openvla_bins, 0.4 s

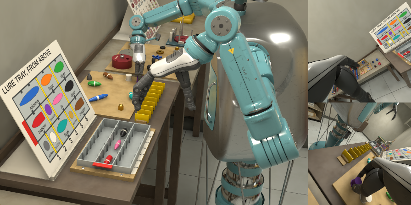R -60 -104 2129, -5 90 43, -1 43 -90, 8, tips 15 31 124, 16 63 125, 7 44 68. L 24 3 1130, -5 89 45, 100 5 2, 96, tips 15 12 123, 21 -106 124, 4 -106 125. Base. Camera 900, 5 -89 -45

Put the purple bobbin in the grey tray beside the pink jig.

129 112 114 128 128 128 0 128 128 128 128 128 128 128 128 125 128 128 128 128 128 128 255 128 128 128 128 128 128 128 128 128 128 128 128
